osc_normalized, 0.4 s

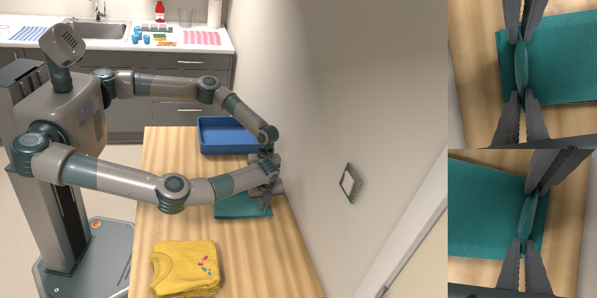R 801 26 820, 9 26 -96, 95 26 16, 8. L 782 126 819, 5 -15 -99, -96 -28 -1, 9. Base. Camera 704 -914 1798, -7 79 -61, 98 16 8

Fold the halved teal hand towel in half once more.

[0.013, 0.003, 0.010, -0.004, 0.004, 0.000, 0.25, 0.015, 0.006, 0.012, -0.004, 0.005, 0.000, 0.57, 0.000, 0.000, 0.000]
